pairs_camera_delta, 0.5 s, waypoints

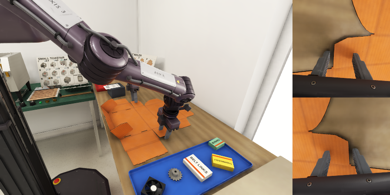R 86 168 680, -12 79 61, 43 59 -68, 45. L -83 20 991, 10 97 22, 43 15 -89, 45. Base. Camera 465, 1 -90 -43

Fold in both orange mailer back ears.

R: position x=-9 y=-27 z=+7 | L: position x=+8 y=-12 z=-25 rotation rx=+0.1 ry=-0.1 rz=+0.0 | base forward=+0 left=+0 turn_left=+0.0
